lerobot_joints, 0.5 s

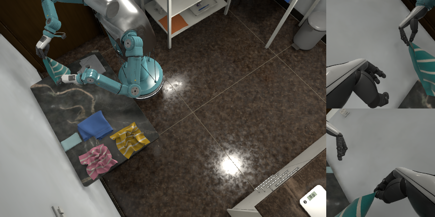R joints 120 34 -92 111 45 -59 73, 613 -40 1088, 47 19 -86, 80 32 50, 0, tips 14 44 123, 22 49 125, 3 47 126. L joints 56 45 -23 119 54 -57 24, 597 177 1041, 46 -40 -79, -74 32 -59, 38, tips 11 -19 121, 27 -73 130, -1 -71 127. Torso joints 209. Base. Camera 483 1157 2409, -20 -31 -93, -81 59 -3
{"right_j1.pos": 120.1, "right_j2.pos": 34.2, "right_j3.pos": -92.1, "right_j4.pos": 110.6, "right_j5.pos": 44.8, "right_j6.pos": -59.1, "right_j7.pos": 72.5, "right_grip.pos": 0, "right_thumb_x.pos": 13.9, "right_thumb_y.pos": 43.6, "right_thumb_z.pos": 123.4, "right_index_x.pos": 22.0, "right_index_y.pos": 49.2, "right_index_z.pos": 125.3, "right_middle_x.pos": 3.3, "right_middle_y.pos": 46.7, "right_middle_z.pos": 125.9, "left_j1.pos": 56.0, "left_j2.pos": 45.4, "left_j3.pos": -22.8, "left_j4.pos": 118.6, "left_j5.pos": 53.8, "left_j6.pos": -56.9, "left_j7.pos": 23.6, "left_grip.pos": 39, "left_thumb_x.pos": 10.7, "left_thumb_y.pos": -19.5, "left_thumb_z.pos": 120.6, "left_index_x.pos": 26.6, "left_index_y.pos": -73.3, "left_index_z.pos": 129.6, "left_middle_x.pos": -0.6, "left_middle_y.pos": -71.1, "left_middle_z.pos": 127.4, "t1.pos": 209.0, "forward.pos": 0.0, "left.pos": 0.0, "turn_left.pos": 0.0}

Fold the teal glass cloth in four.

{"right_j1.pos": 122.2, "right_j2.pos": 28.2, "right_j3.pos": -91.1, "right_j4.pos": 104.4, "right_j5.pos": 48.7, "right_j6.pos": -57.2, "right_j7.pos": 69.6, "right_grip.pos": 0, "right_thumb_x.pos": 20.3, "right_thumb_y.pos": 76.8, "right_thumb_z.pos": 104.1, "right_index_x.pos": 17.7, "right_index_y.pos": 23.7, "right_index_z.pos": 111.4, "right_middle_x.pos": 5.7, "right_middle_y.pos": 33.8, "right_middle_z.pos": 117.8, "left_j1.pos": 41.5, "left_j2.pos": 47.0, "left_j3.pos": -14.5, "left_j4.pos": 123.4, "left_j5.pos": 47.0, "left_j6.pos": -48.3, "left_j7.pos": 32.1, "left_grip.pos": 42, "left_thumb_x.pos": 14.2, "left_thumb_y.pos": -18.9, "left_thumb_z.pos": 123.0, "left_index_x.pos": 22.8, "left_index_y.pos": -75.0, "left_index_z.pos": 127.1, "left_middle_x.pos": 2.9, "left_middle_y.pos": -73.7, "left_middle_z.pos": 126.2, "t1.pos": 209.4, "forward.pos": 0.0, "left.pos": 0.0, "turn_left.pos": 0.0}
